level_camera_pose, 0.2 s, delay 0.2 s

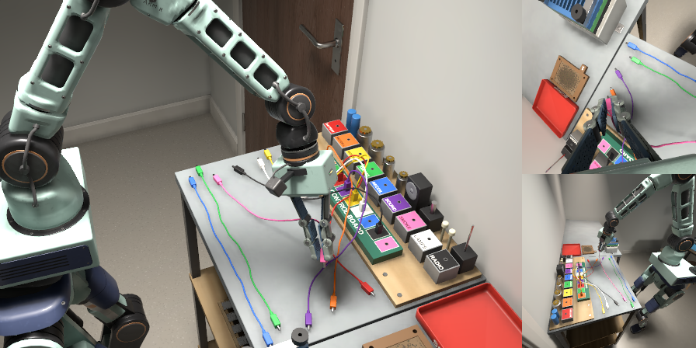R 109 868 758, 22 92 -32, -89 32 31, 11. Base. Camera 1009, 0 67 74, 100 0 0
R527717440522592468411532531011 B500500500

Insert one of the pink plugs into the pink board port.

R532719448527595485422530554000
